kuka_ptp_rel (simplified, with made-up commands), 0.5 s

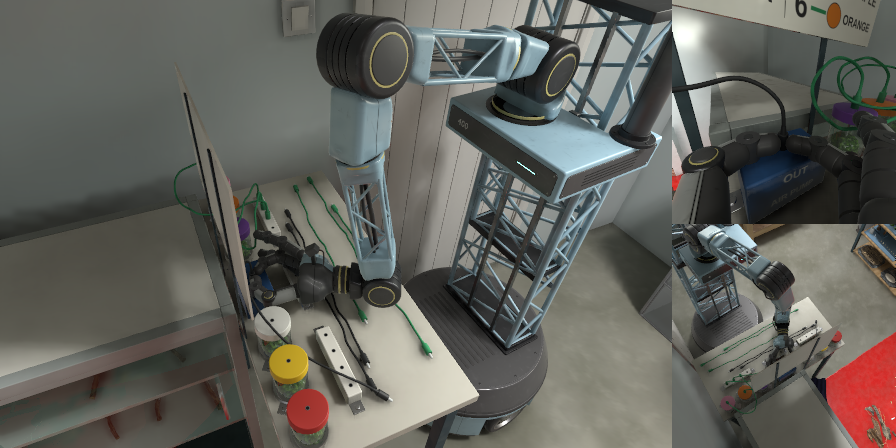R joints -7 70 11 117 45 -98 87, 743 -7 923, 83 -56 -6, -56 -83 0, 5, tips 0 -16 159, 30 96 176, 0 12 161, -30 95 175. Torso joints 626. Camera 910 665 1678, -36 -65 -67, -88 47 1

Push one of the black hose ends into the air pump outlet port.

PTP_REL {A1 -0.04, A2 -1.07, A3 0.31, A4 1.19, A5 0.36, A6 -0.26, A7 0.02}
GRIP(6.1)
SET_thumb({thumb_x 0.0, thumb_y -17.1, thumb_z 11.2})
SET_index({index_x 0.0, index_y 0.3, index_z 0.5})
SET_middle({middle_x 0.0, middle_y 27.8, middle_z 19.3})
SET_ring({ring_x 0.0, ring_y 0.2, ring_z -1.0})
